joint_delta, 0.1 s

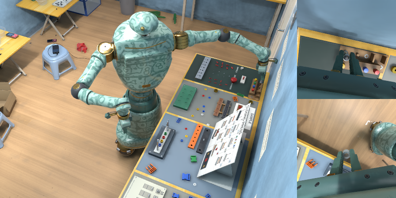R joints 87 44 -72 98 122 -122 0, 532 -231 140, 0 -1 -100, -100 -8 0, 18. L joints 121 97 -126 50 118 -71 23, 288 822 74, 16 20 -97, 77 -63 0, 16. Torso joints 247. Base. Camera 1547 -379 1479, -66 19 -73, 27 96 1

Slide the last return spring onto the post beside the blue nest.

R499500500499499501499482 L496542599597425420589484 B500500500
